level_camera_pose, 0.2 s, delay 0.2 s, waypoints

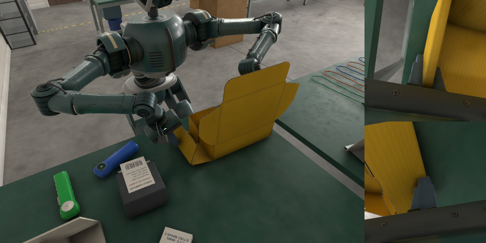R -52 591 603, 35 92 18, -83 40 -40, 0. L 263 619 741, 18 91 -36, -90 0 -44, 9. Base. Camera 1441, -3 64 77, 100 5 0
R487648401535592518417540460000 L566655435518591464410500456009 B500500500

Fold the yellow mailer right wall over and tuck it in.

R491643403532593517416536459000 L566657435518591462410499456000
